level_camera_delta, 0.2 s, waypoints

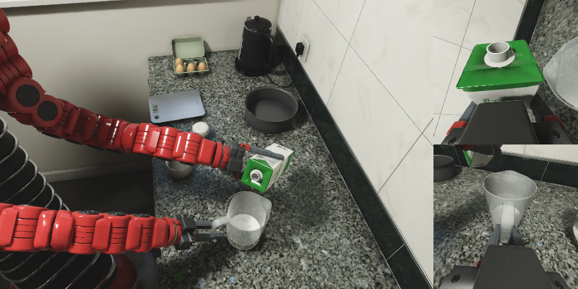R 7 806 385, 77 57 30, 36 0 -93, 22. L 161 677 500, 96 27 -8, -28 84 -46, 67. Camera 891, 1 75 66, 100 -1 0

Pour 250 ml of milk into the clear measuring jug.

R500500500500500500497 L500499500501500500490
